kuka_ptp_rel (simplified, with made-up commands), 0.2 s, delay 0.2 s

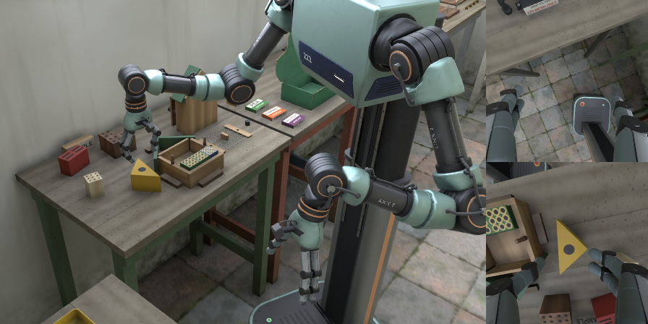R joints 19 16 88 16 -108 -16, 511 -335 975, -1 1 -100, 96 27 -1, 65, tips 0 -42 145, 12 40 146, -12 40 146. L joints -13 34 132 31 -98 112, 386 313 1030, 25 0 -97, 0 -100 0, 126, tips 0 75 145, 12 -74 147, -12 -74 147. Torso joints 877. Base. Camera 816 919 1801, -38 -74 -56, -90 44 3

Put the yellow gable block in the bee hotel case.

R: PTP_REL {A1 0.30, A2 0.03, A3 -0.71, A4 0.19, A5 0.41, A6 0.05}
R: GRIP(65.6)
L: PTP_REL {A1 0.11, A2 -0.07, A3 -0.14, A4 -0.01, A5 -0.03, A6 -0.10}
